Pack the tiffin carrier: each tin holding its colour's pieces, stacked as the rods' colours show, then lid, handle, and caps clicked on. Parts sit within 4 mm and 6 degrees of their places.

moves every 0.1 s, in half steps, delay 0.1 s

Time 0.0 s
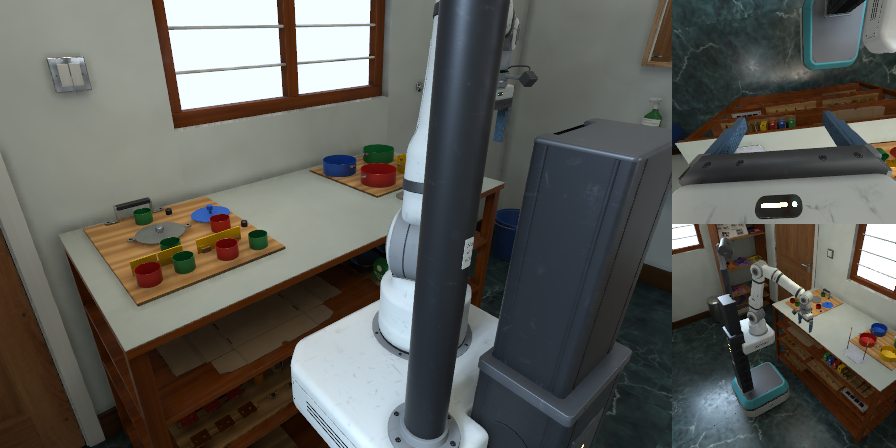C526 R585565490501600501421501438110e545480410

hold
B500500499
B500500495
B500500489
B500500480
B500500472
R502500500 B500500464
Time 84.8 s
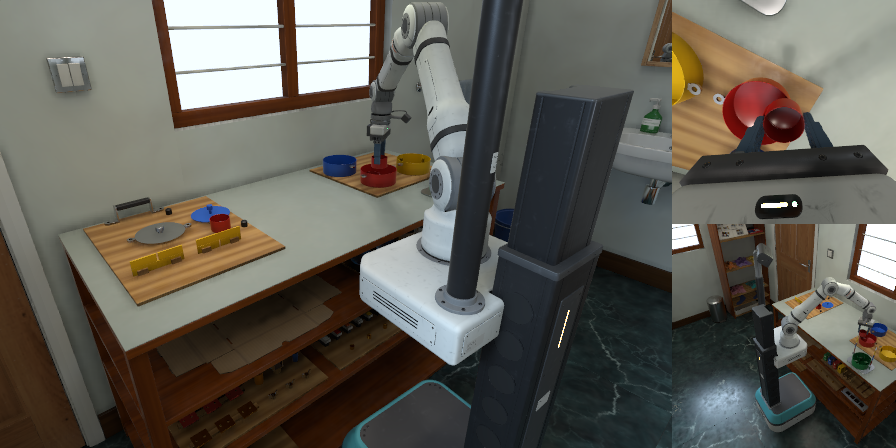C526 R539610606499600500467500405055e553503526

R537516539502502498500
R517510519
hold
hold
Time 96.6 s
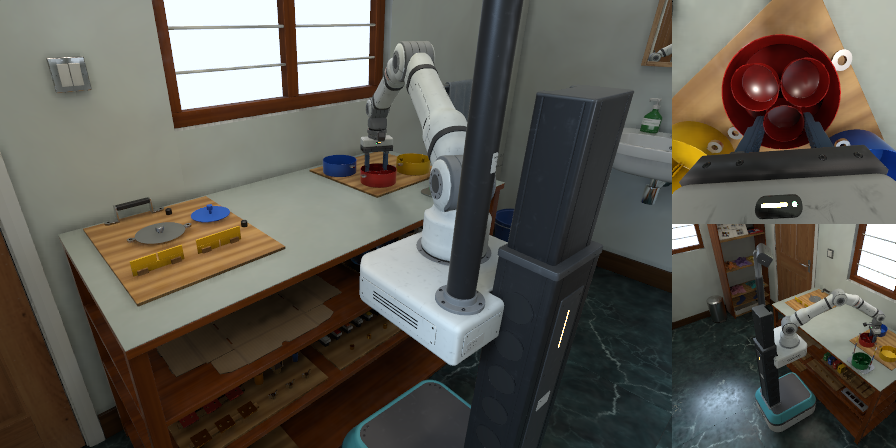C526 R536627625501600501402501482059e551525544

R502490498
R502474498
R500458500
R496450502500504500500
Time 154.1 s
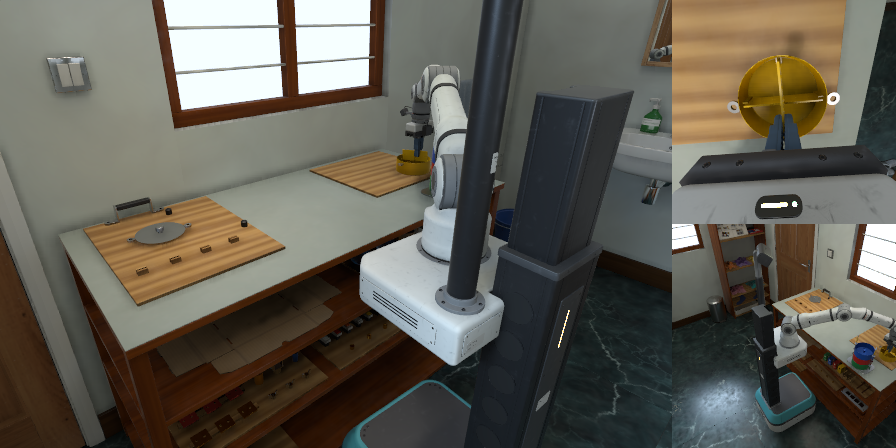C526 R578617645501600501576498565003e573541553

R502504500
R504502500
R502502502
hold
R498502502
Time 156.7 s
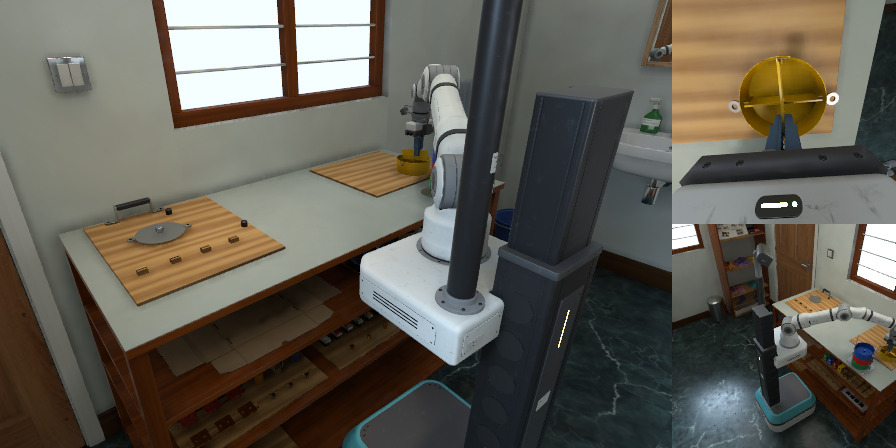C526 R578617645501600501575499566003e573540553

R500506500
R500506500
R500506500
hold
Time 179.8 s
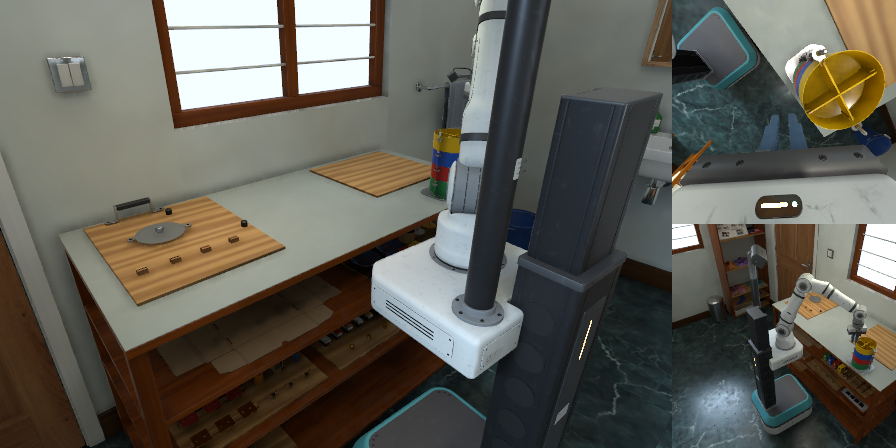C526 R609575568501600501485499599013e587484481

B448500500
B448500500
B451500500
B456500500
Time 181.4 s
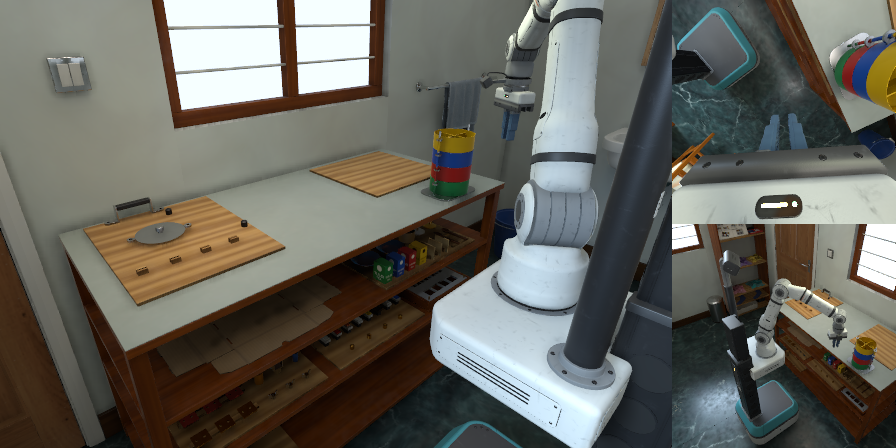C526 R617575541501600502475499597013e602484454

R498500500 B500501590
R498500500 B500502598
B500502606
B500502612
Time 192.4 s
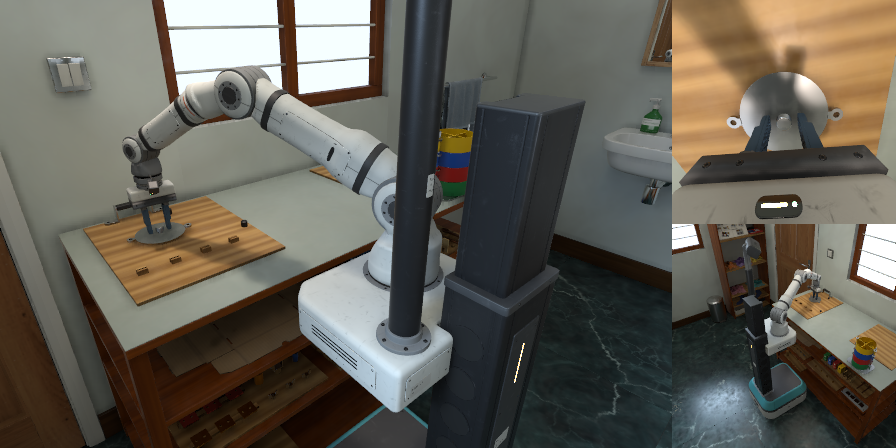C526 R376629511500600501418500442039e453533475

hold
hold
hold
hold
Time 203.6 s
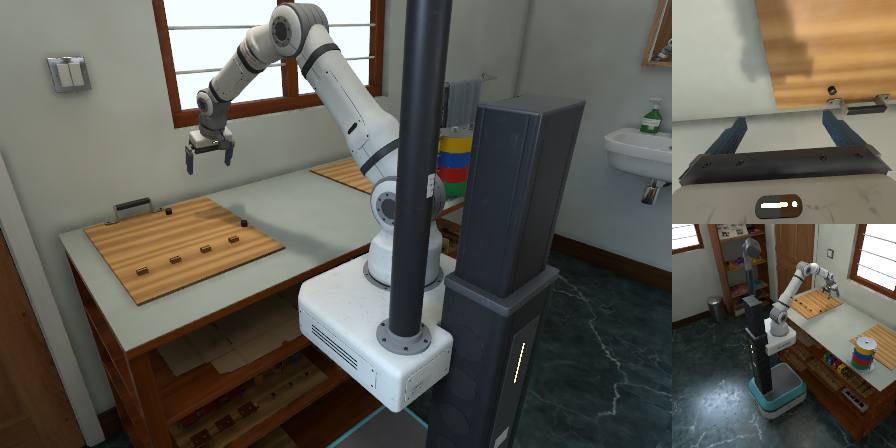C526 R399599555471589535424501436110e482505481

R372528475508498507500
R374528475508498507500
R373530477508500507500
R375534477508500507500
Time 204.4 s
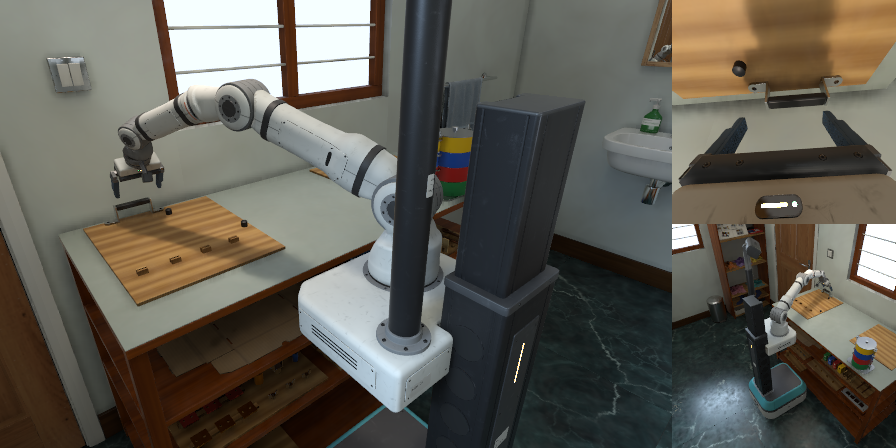C526 R348613544464583543424501435110e452540479

R478516496
R494504500
hold
hold
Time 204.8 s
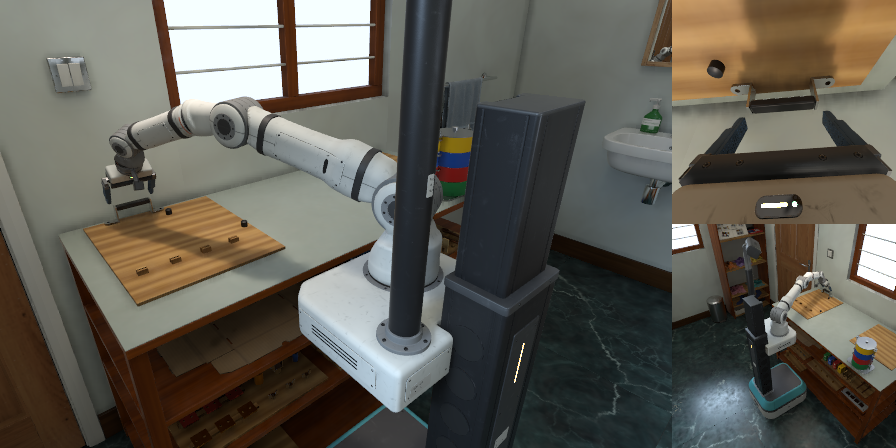C526 R344616543463582544424500435110e448549478

hold
hold
R500518500
R500536500
R500544500
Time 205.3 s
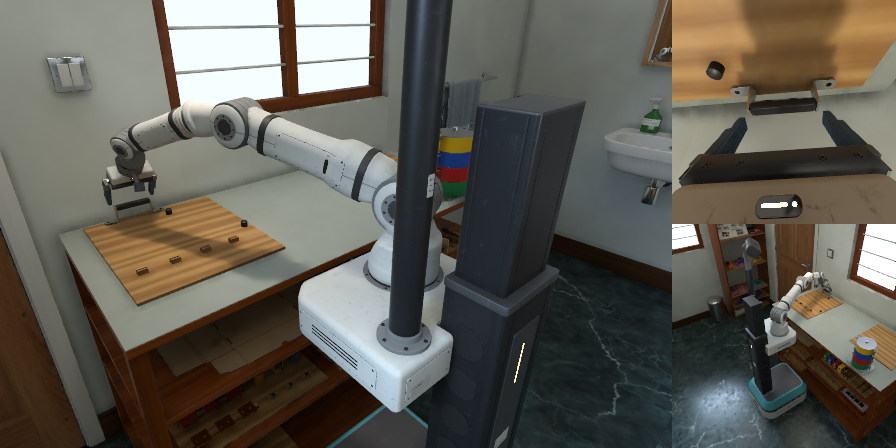C526 R344618543463582544424500435110e448550479

R500532500
R500518500
hold
hold
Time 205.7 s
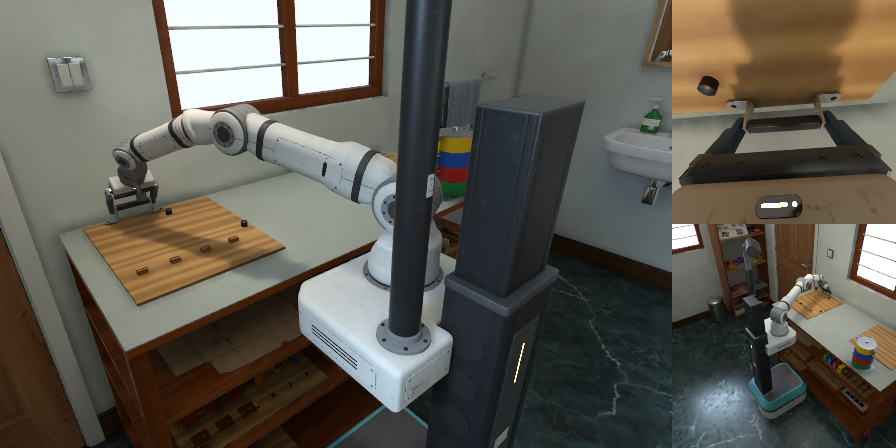C526 R344624543463582544424500435110e447553479

R502498498500500500485
R502500498
R500500500
hold
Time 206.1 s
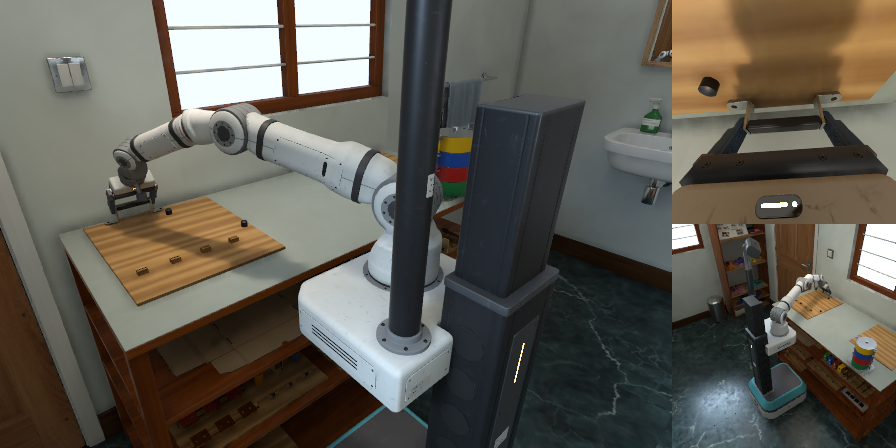C526 R344624543463582544424500435104e447553479

hold
hold
R512484501
R528466506
R557448512
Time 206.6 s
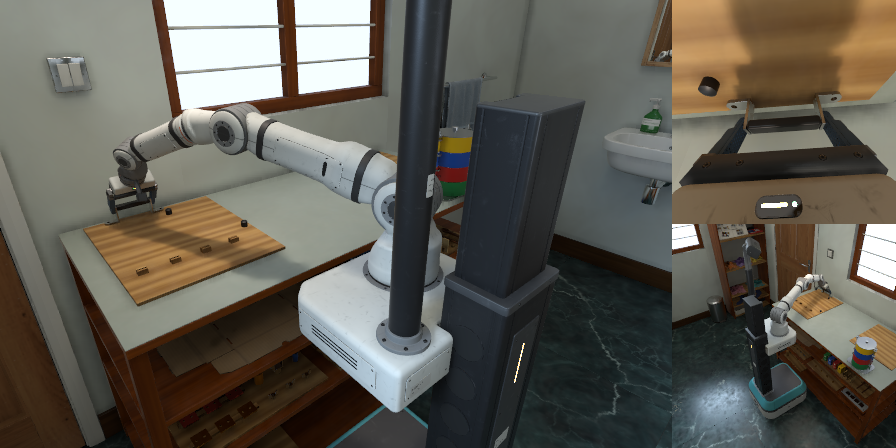C526 R345624543463582544424501435104e447551479

R585444516
R605444520
R617450523
R621456523
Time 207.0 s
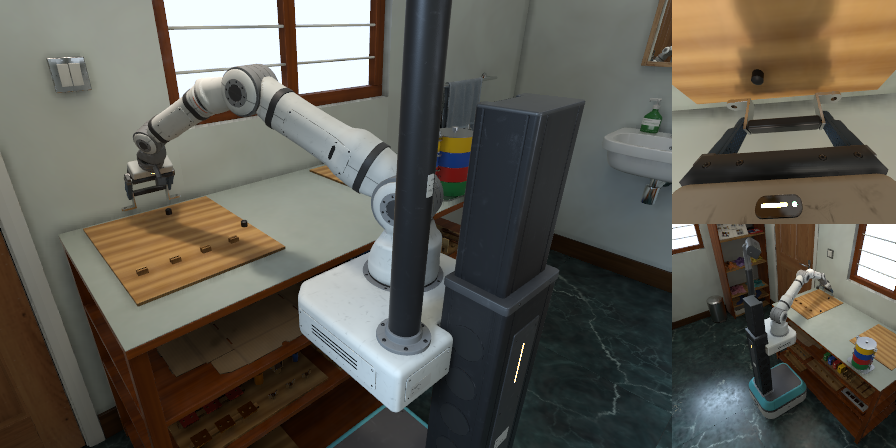C526 R361613547463582544424500435104e458530480

R623458523
R623460523
R622462525498502498500
R622464525
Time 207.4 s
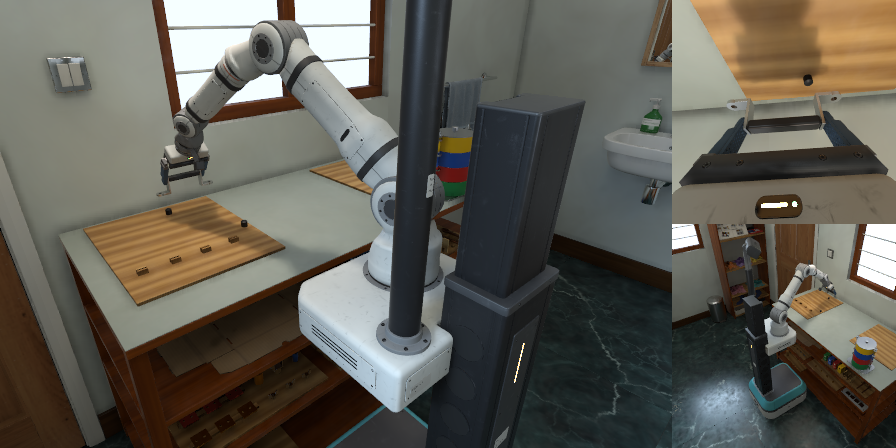C526 R390603553463582544424500435104e478507480

R622466525
R622468525
R622468525
R622468525500502500500
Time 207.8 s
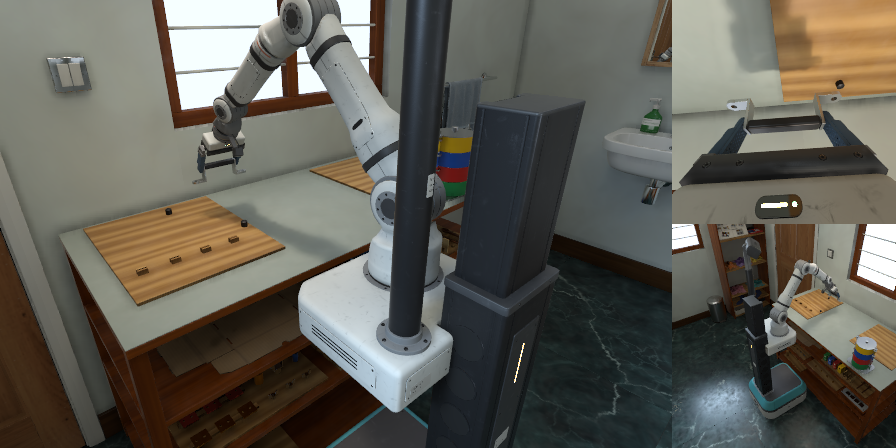C526 R412597557463582544424500435104e490498479

R624468525
R624470527
R624470527
R624472525
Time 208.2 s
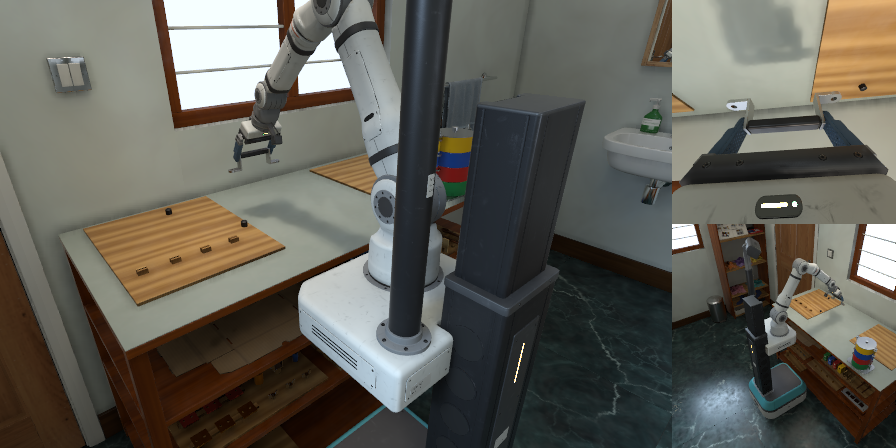C526 R439590563463582544423500436104e506490476

R625472523
R624474525
R624474527
R624474525
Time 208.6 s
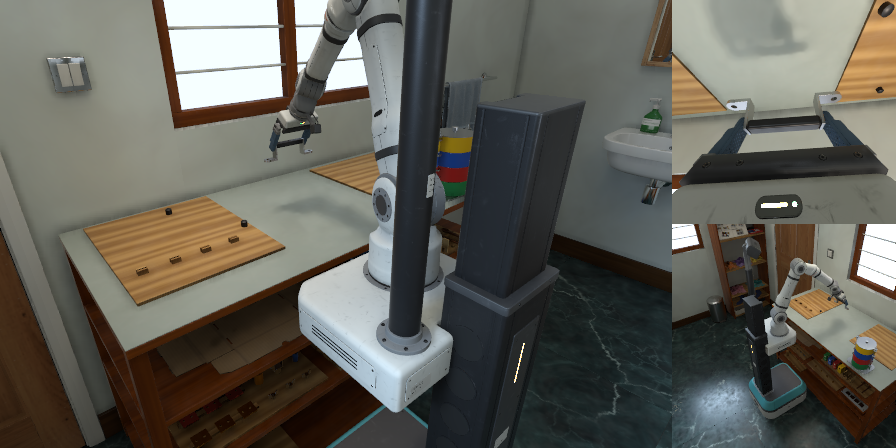C526 R465585569464582544423500436104e518485472

R624474525
R624474527
R624476527
R624476527
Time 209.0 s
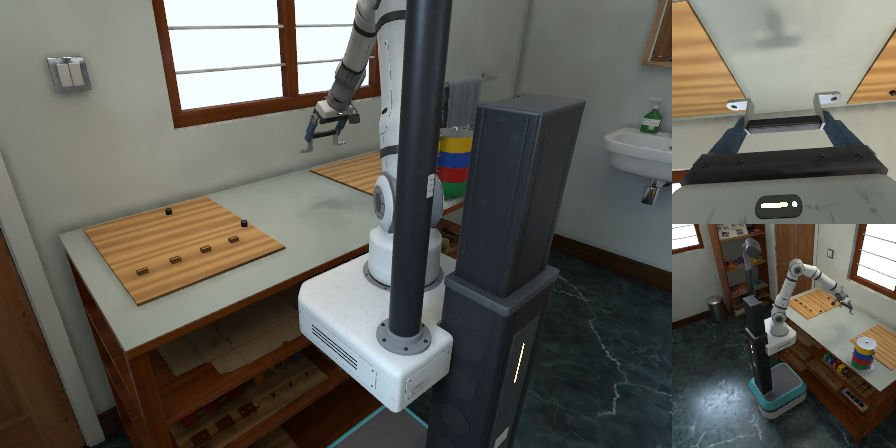C526 R492579574464582544423500436104e528483470

R624476525500502500500
R624476525
R624478525
R624478527
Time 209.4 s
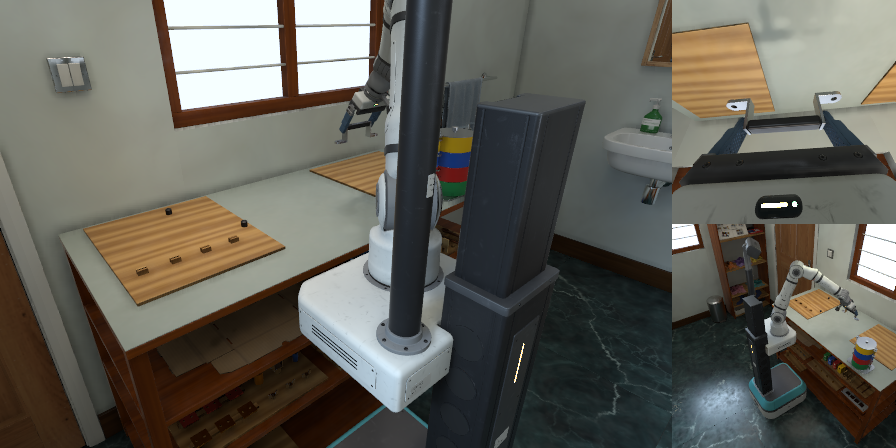C526 R518574580464582544423500436104e536484471

R624480527502502498500
R624480527
R624480525
R626480527
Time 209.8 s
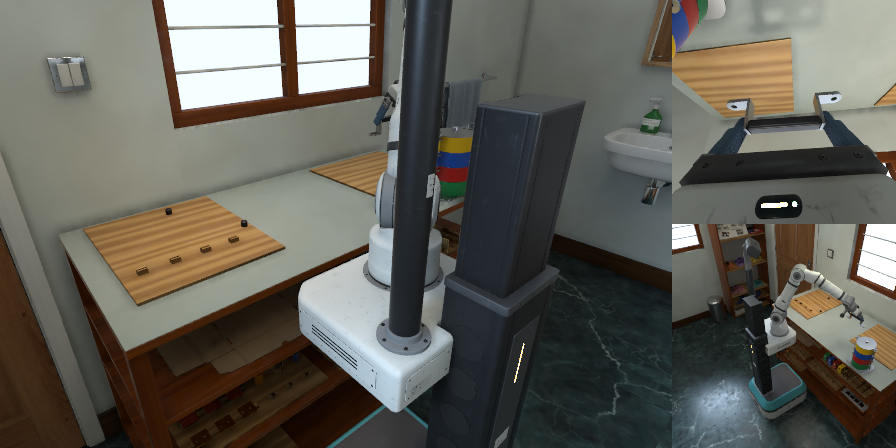C526 R548569586465582545423501437104e547487478

R626482527
R626484525
R624486525
R617490525
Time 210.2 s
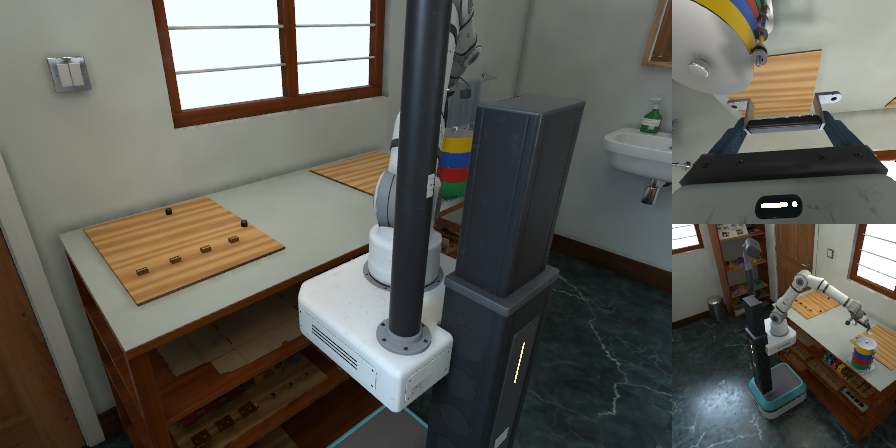C526 R572566591465582545423501437104e556492484

R605494522
R579500516
R551506512
R524504506
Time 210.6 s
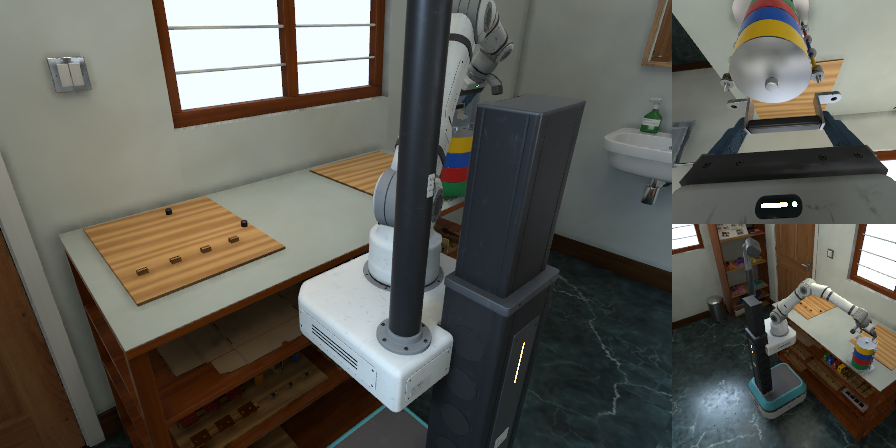C526 R594565595465582545423501437104e567500491

hold
hold
R498500500
hold
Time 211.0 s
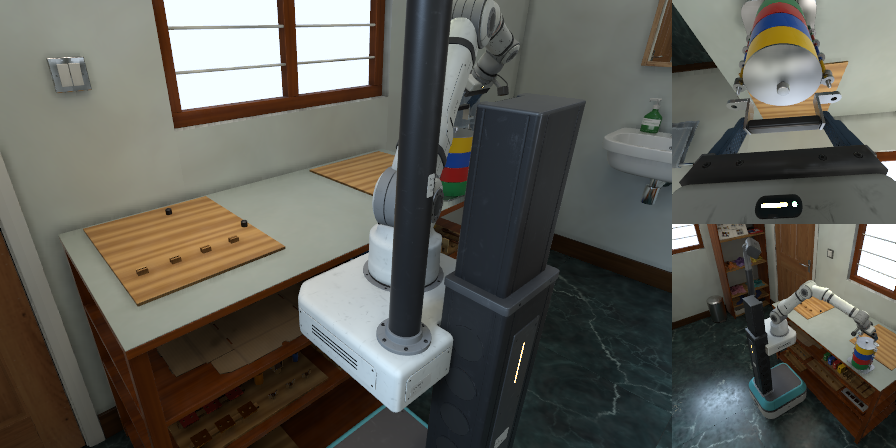C526 R597565596465582545422502437104e569502492

R500500500
R500506500
R500518498
R500526498
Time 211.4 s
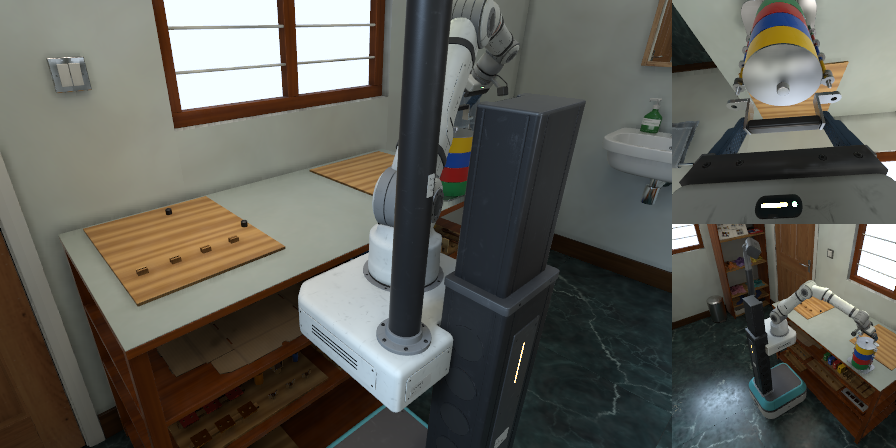C526 R597566596465582545422502437104e569502492

R500524500
R500522500
R500522500
R500516500
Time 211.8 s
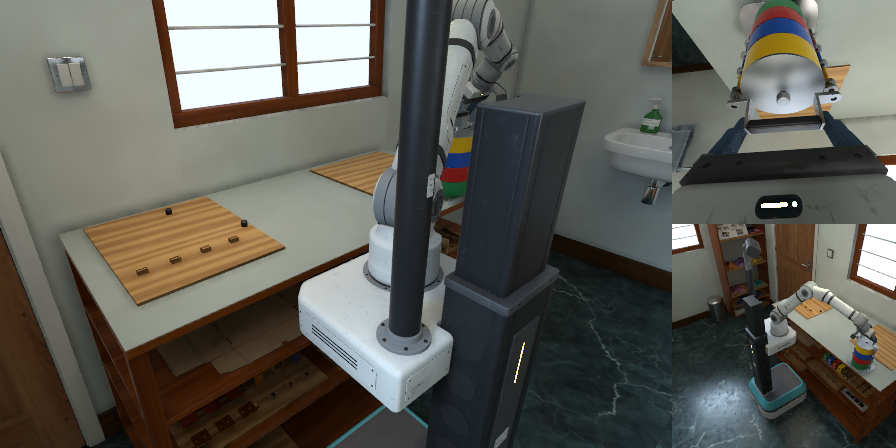C526 R597572596465582545422502437104e570503493

R500508498
hold
hold
R500500500
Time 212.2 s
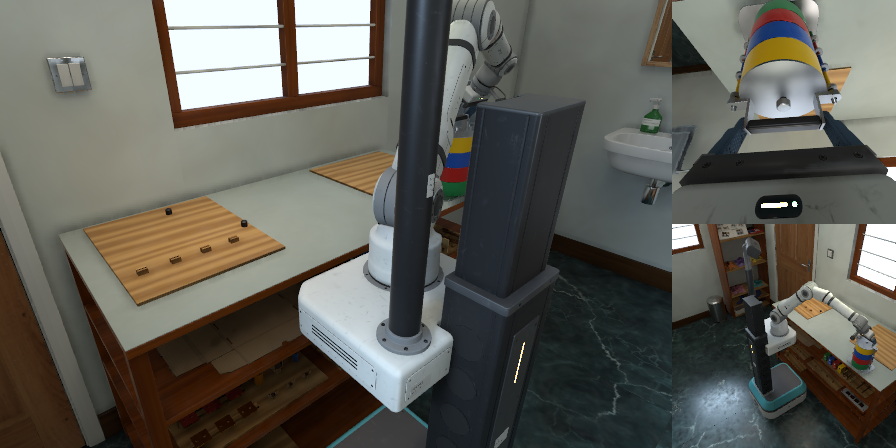C526 R597574596465582545422502437104e570503493

R500500500500500500510
hold
hold
hold
R500490500
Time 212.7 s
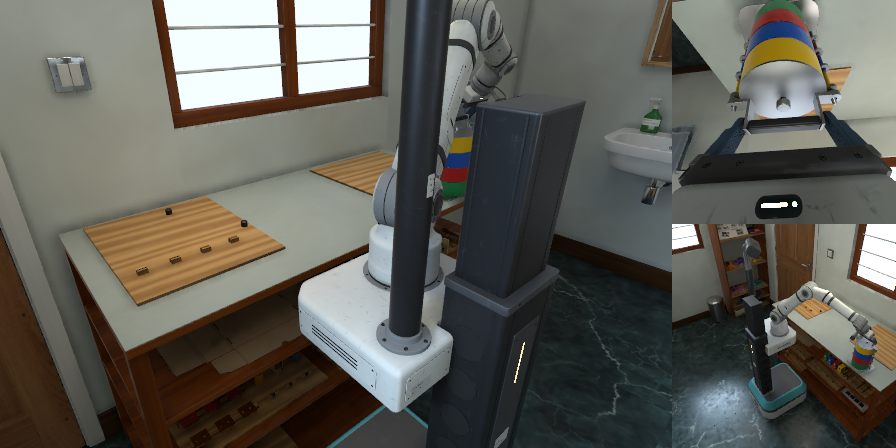C526 R597574596465582545422502437110e570503493

R500470500
R496454500
R488448495498498500500
R465458485496496498460
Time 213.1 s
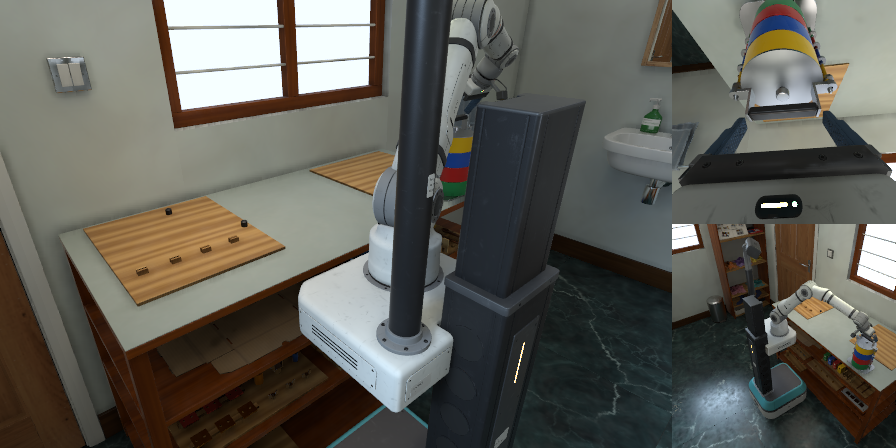C526 R596566595465583544423501437110e569501492

R436476473494494496460
R409494461494492494460
R393508454492492493460
R385520449491490491460
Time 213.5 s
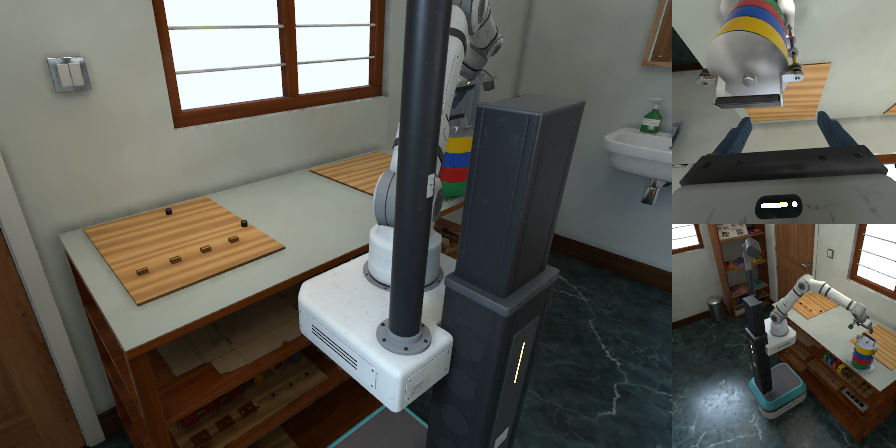C526 R581563590466585540425502433091e562495487

R383526449491490491460
R385528449490490493460
R387530450490490493500
R387534450491490491500
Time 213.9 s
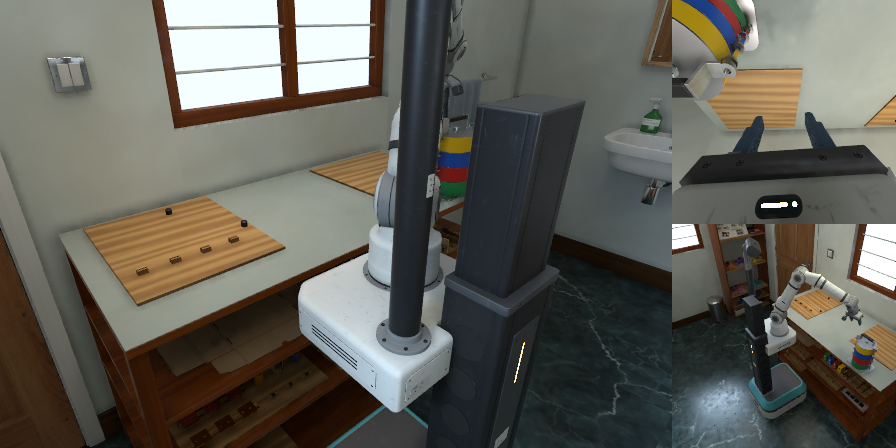C526 R557569579469589532430501428055e549487478

R385536451491490491500
R387536452493490491500
R389536452493490491500
R389538450491490491500
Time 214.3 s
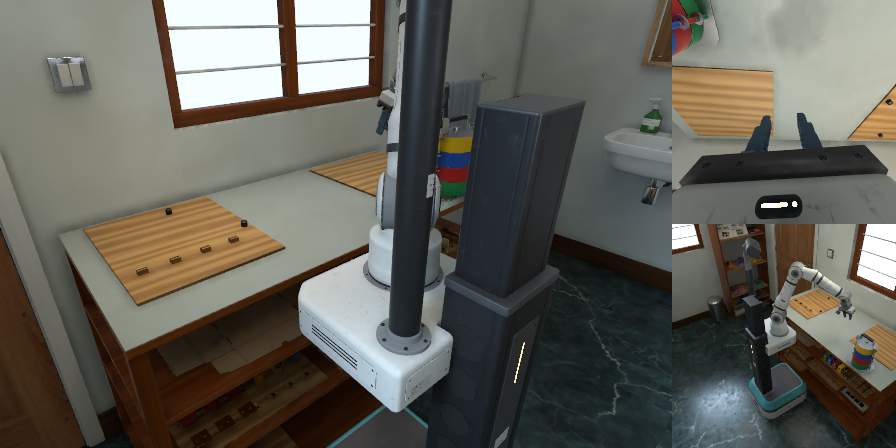C526 R533577568473593525436502424037e540484471

R389540452491488491500
R391542452493490491500
R391542452492490493500
R391542452492490493500
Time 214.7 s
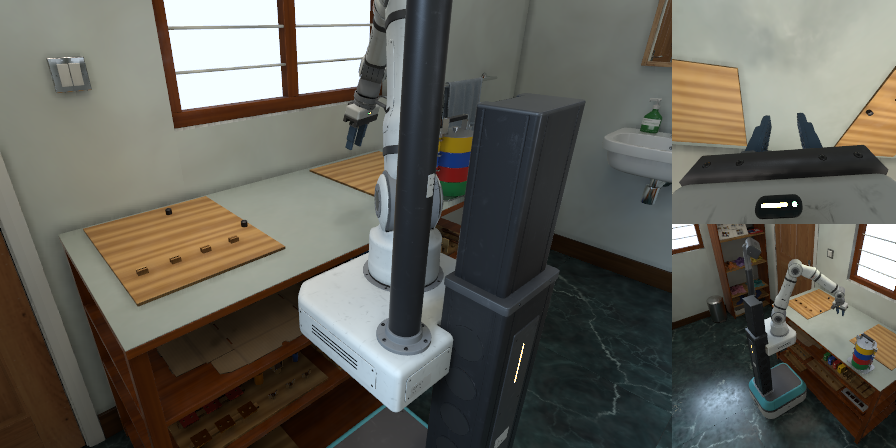C526 R507587557479596517442502418037e530483468

R391542454493490491500
R391544454495490490500
R391544452495490492500
R393546454495490492500
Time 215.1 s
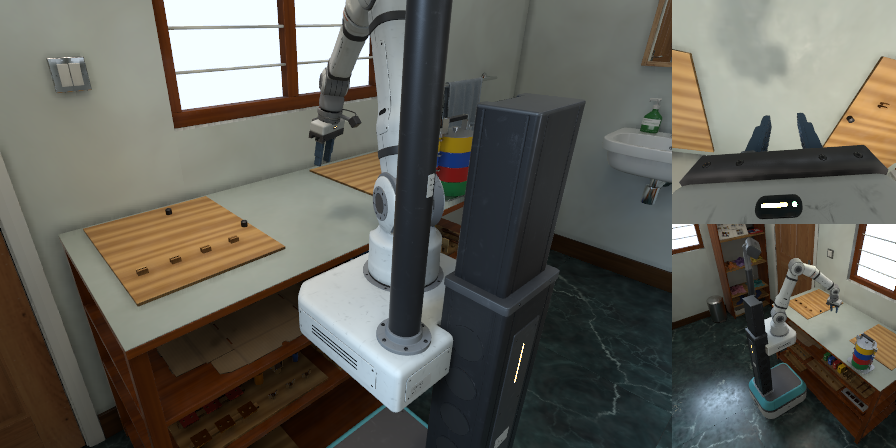C526 R486595548484598512448502415037e523484470

R393546454493490491500
R393548454493490491500
R393548454495490492500
R395548454495492492500
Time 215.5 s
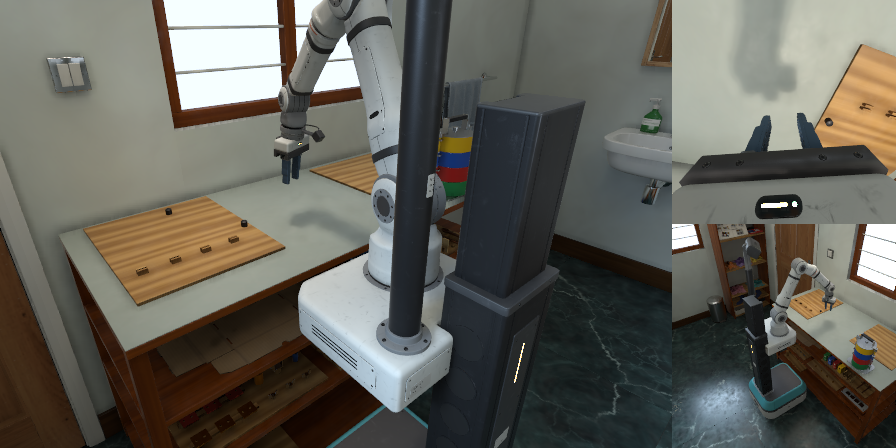C526 R463605538490599506454501411037e511488474

R395550454495492492500
R401552459495490492500
R408552463497492492500
R426546469496494494500
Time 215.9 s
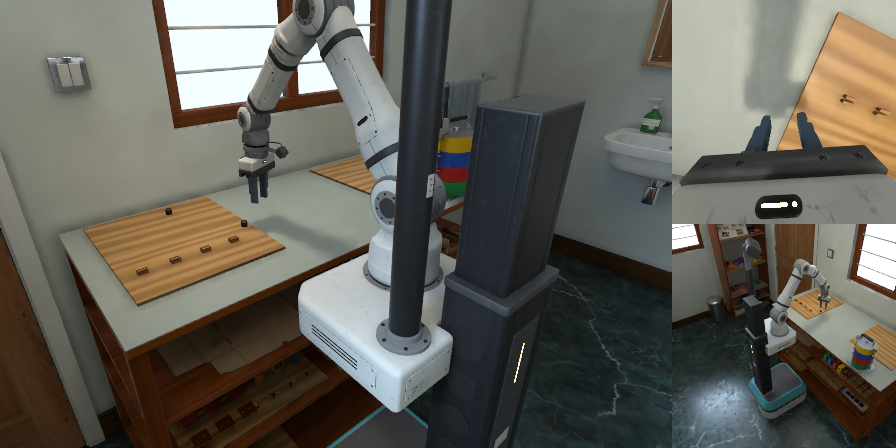C526 R439617528498600502460501408037e491498478

R449536478498496496500
R475524488
R490510495
hold
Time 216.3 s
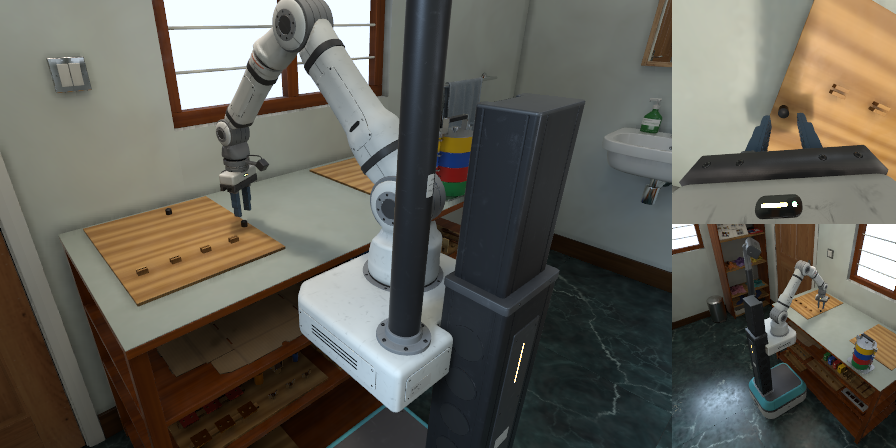C526 R432623525500600502462502408037e485502479

hold
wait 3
R502500502
hold
hold
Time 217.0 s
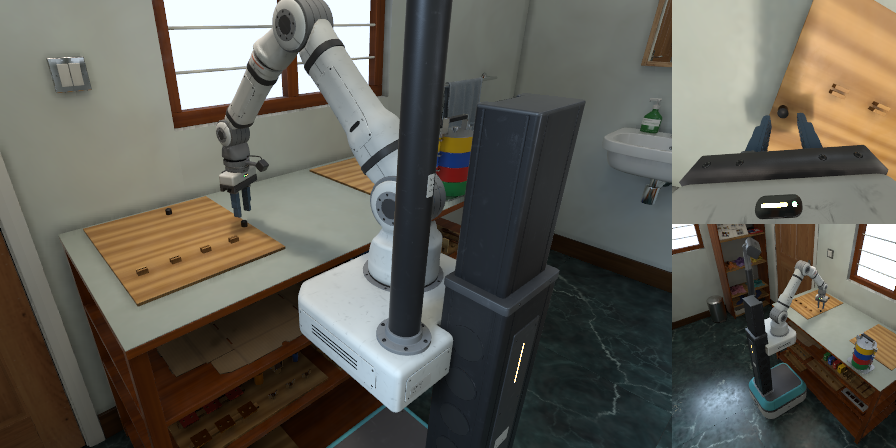C526 R432623525500600502462501408037e485502479

hold
R500518500
R500538502
R500542502
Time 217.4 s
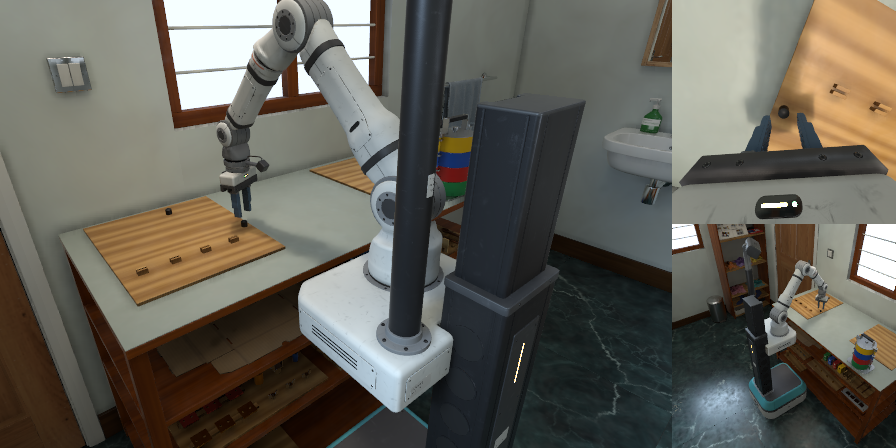C526 R432624525500600502462501408037e484503480

R500534502
R500518500
hold
hold
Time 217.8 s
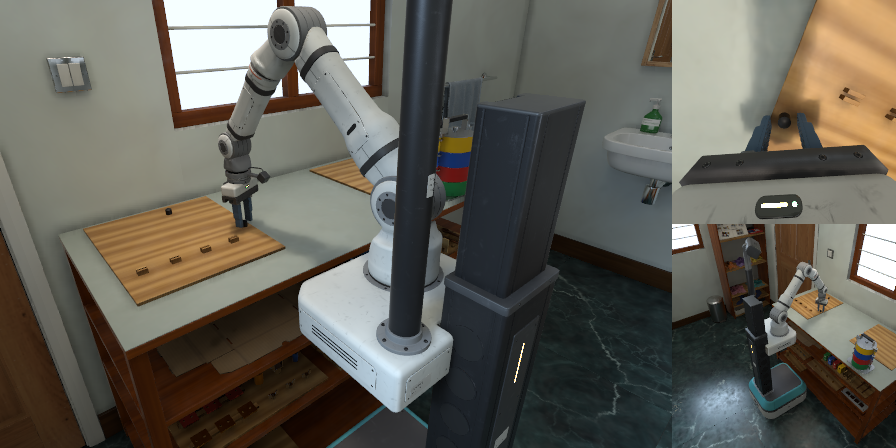C526 R432631525500600502462501408037e481506482

R500498500500498500473
R500500500
hold
hold
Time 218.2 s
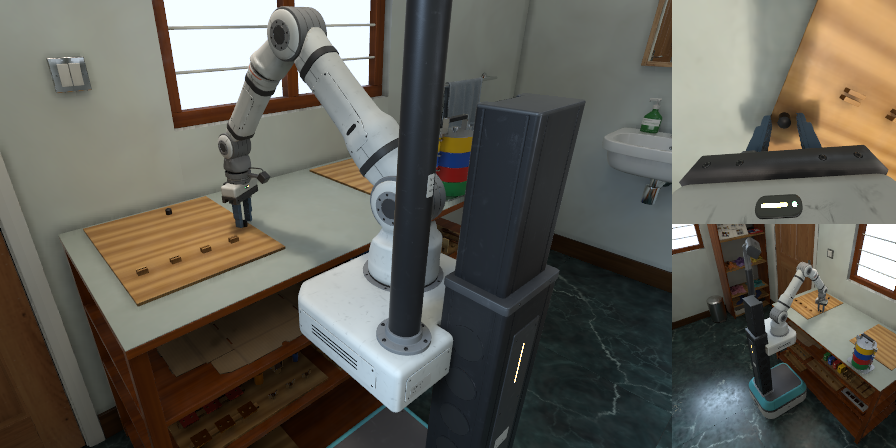C526 R432632525500600502463501407031e481506482

hold
hold
hold
hold
R513486509
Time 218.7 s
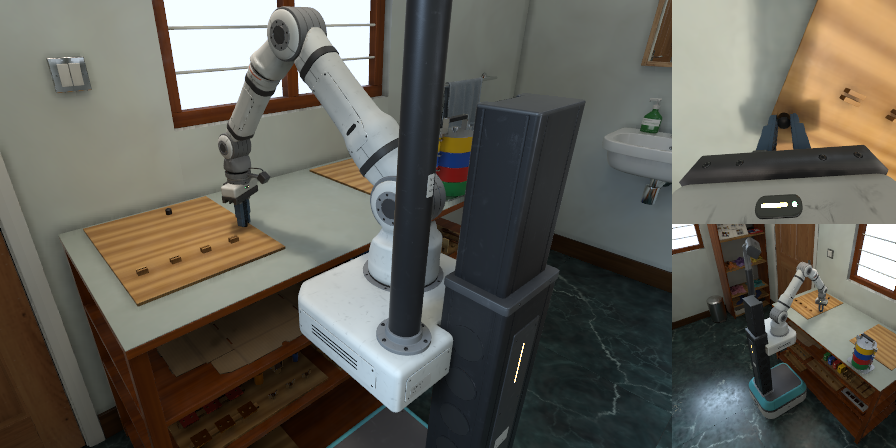C526 R432632525500600502463501407018e481506482

R531470520500498500500
R556454534498496500500
R575448548500492500500
R592446557500490500500
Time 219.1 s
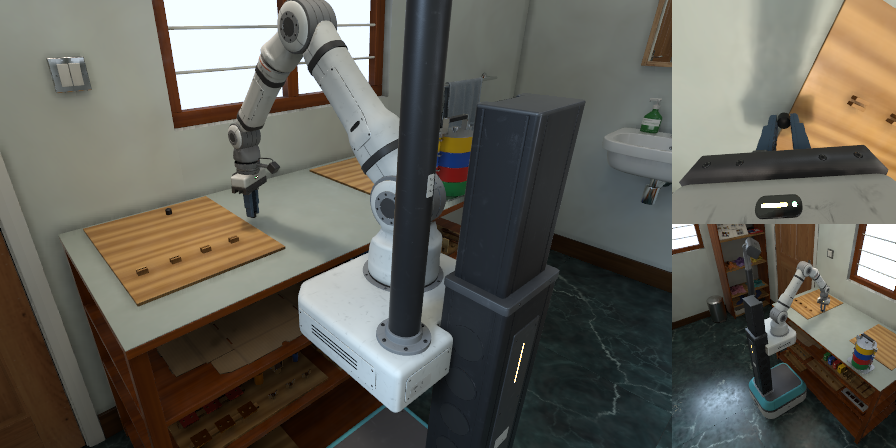C526 R440625531500600501465501406018e486503483

R600446561500490500500
R604444562500492500500
R606446560500492498500
R608448556500490498500
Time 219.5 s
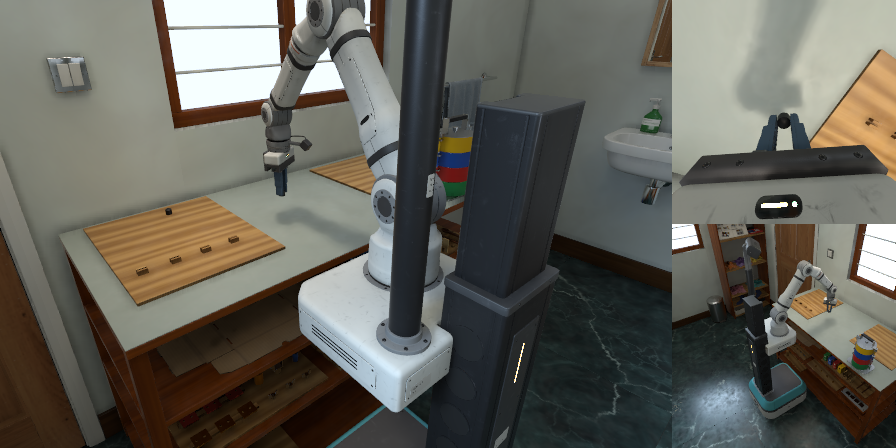C526 R461613544499600501471501404018e501496484

R608450556500490498500
R608450554500490500500
R610450552500490500500
R613452548500490498500
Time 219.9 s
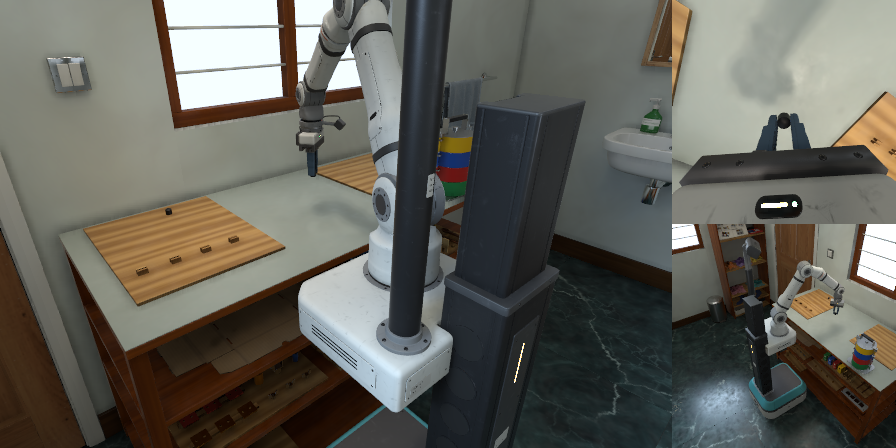C526 R485602555499600501479501402018e513492484

R615452547500490498500
R615452547500490498500
R615454543500490498500
R615456541500490498500
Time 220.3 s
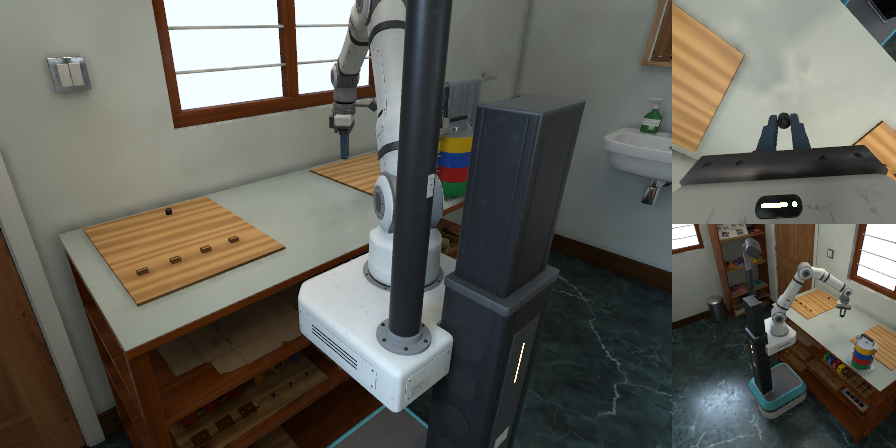C526 R509592565500600501486501401018e524490484

R617456539502490500500
R620456537502490500500
R620456535500490500500
R620458531500490498500
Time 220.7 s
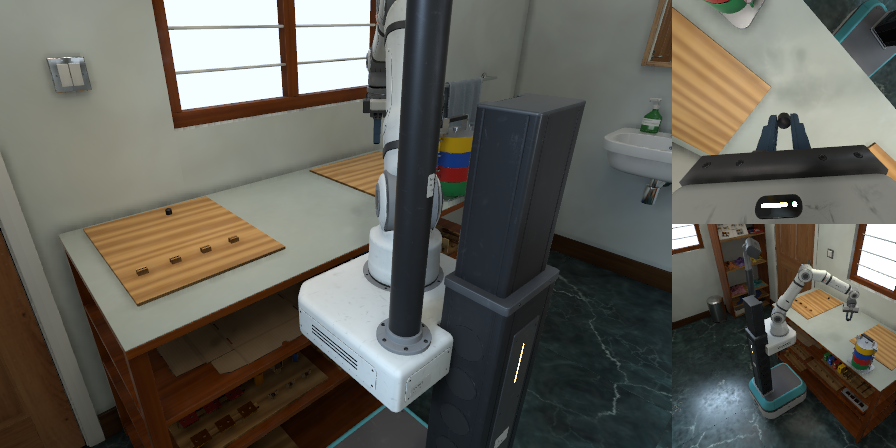C526 R534583573499600501493501400018e533490486

R622460529500490498500
R624460525500488498500
R624464525500490500500
R617470523500490500500
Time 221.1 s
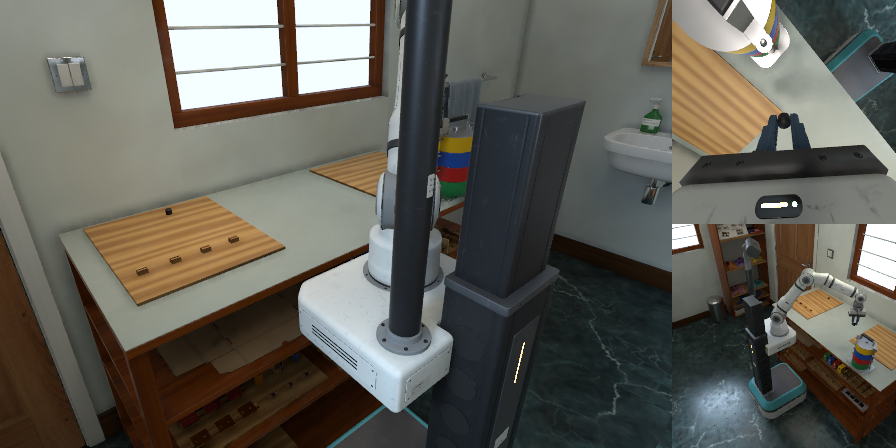C526 R561574579500600501502501400018e543493490

R607476518500492498500
R581488512502494498500
R554500506502496500500
R526504502
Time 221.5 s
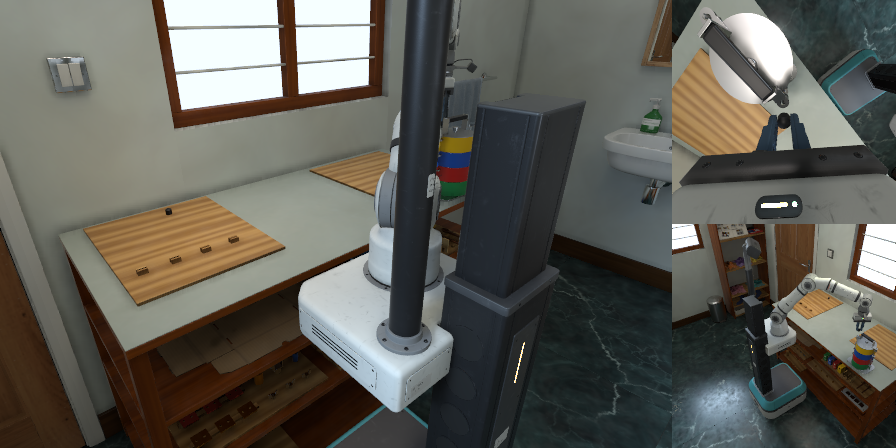C526 R581570583500600502507502400018e552498494

hold
R500498500500500498500
hold
hold
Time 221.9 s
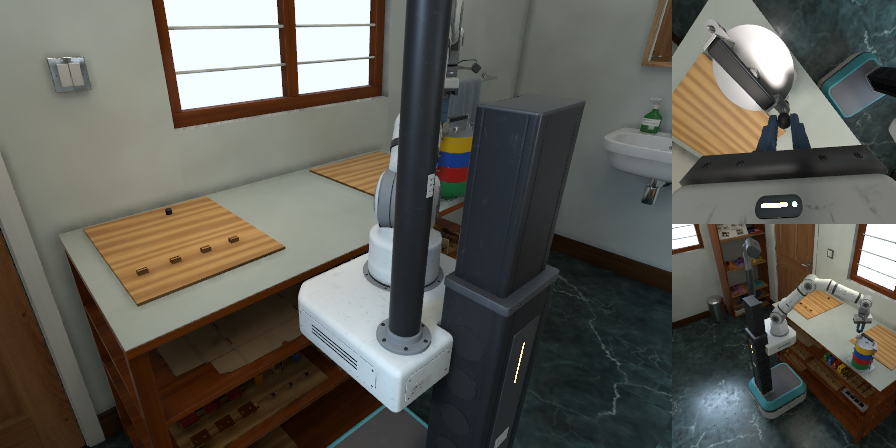C526 R583570583501600502507502400018e554499495

hold
hold
R498500500
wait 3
R500514500
R502526502
R502530502500500502500
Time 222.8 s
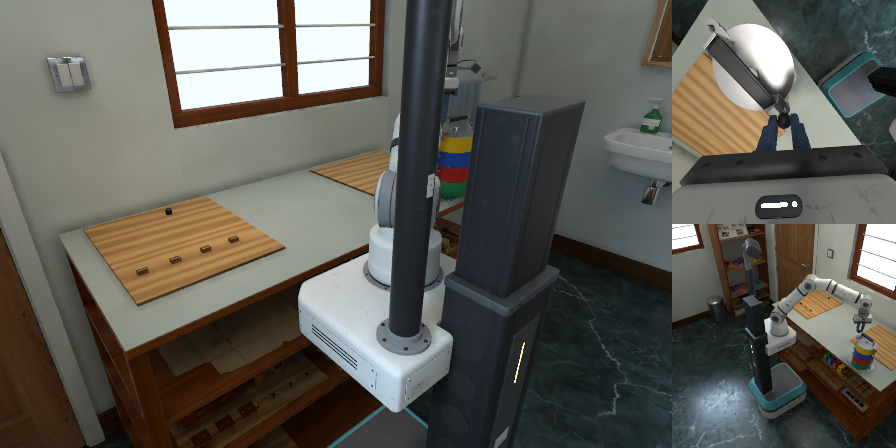C526 R583571583501600502507502400018e554499495

R502528500
R502524500
R500520500
R500512500
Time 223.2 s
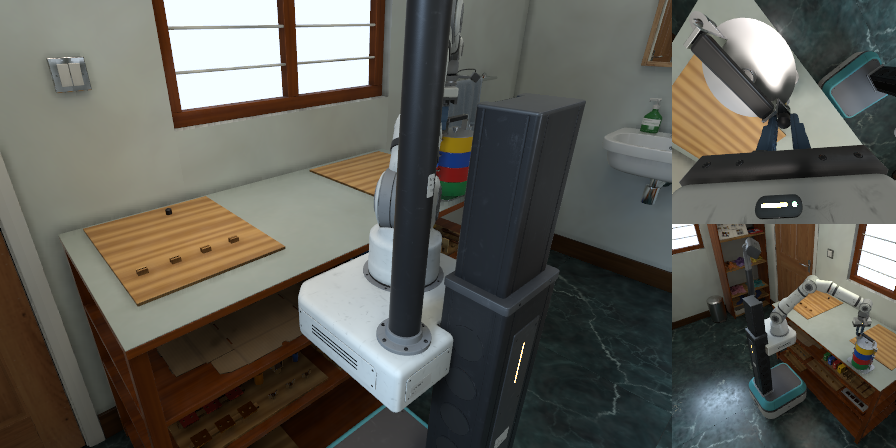C526 R583577583500600501507501400018e555500496

hold
hold
R500502500500500500511
hold
hold
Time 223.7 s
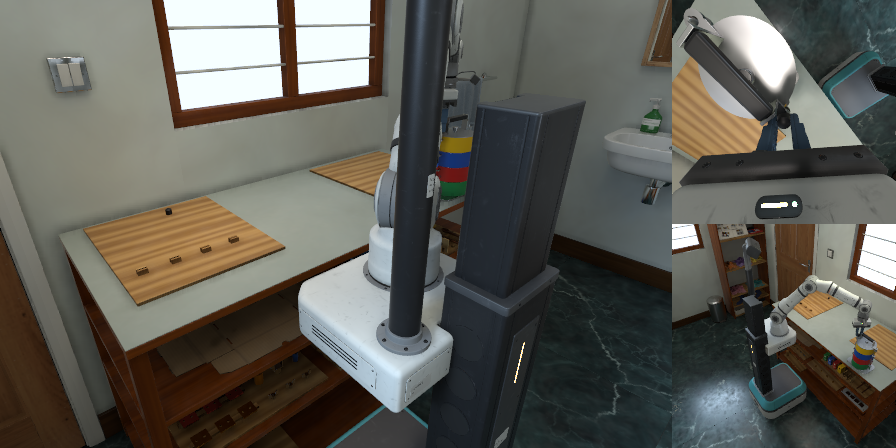C526 R583578583500600502507502400018e555500496

hold
hold
hold
R502492502
R502480502
